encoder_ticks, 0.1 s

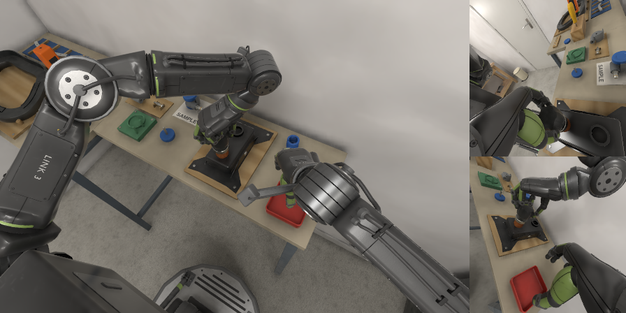R joints 107 51 -91 122 82 -66 41, 434 -115 156, 1 0 -100, 82 57 0, 76, tips 15 1 125, 24 93 126, 6 92 125, -10 40 66, -21 39 59. L joints 121 -3 -133 62 135 -111 173, 481 94 146, 1 2 -100, 63 -77 -1, 44, tips 16 -17 124, 24 -76 126, 5 -75 125, -10 -42 56, -22 -42 51. Torso joints 349. Base. Camera 200 -170 664, 41 32 -85, 50 -86 -8
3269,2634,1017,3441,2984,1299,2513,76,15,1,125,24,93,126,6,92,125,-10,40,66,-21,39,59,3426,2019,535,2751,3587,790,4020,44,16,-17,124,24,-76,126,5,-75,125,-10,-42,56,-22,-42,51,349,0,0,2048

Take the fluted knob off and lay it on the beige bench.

3269,2635,1017,3442,2984,1299,2513,76,15,1,125,24,93,126,6,92,125,-10,40,66,-21,39,59,3425,2019,538,2745,3590,787,4015,29,18,-40,119,22,-62,123,6,-63,121,-11,-42,56,-21,-42,51,349,0,0,2048
